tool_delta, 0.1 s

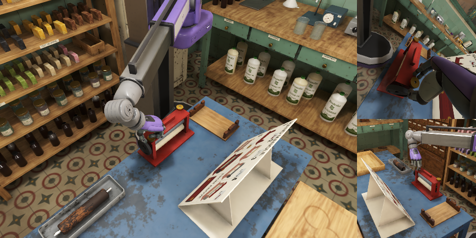R -90 705 583, -3 100 -3, 81 4 59, 37, tips 15 21 122, 24 73 123, 6 73 123, -9 32 78, -18 32 70. Base. Camera 852, 1 72 69, 100 -2 0

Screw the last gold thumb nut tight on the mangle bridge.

R500500500500501500499t500501500i500498500m500499500r500500499l500500500 B500500500
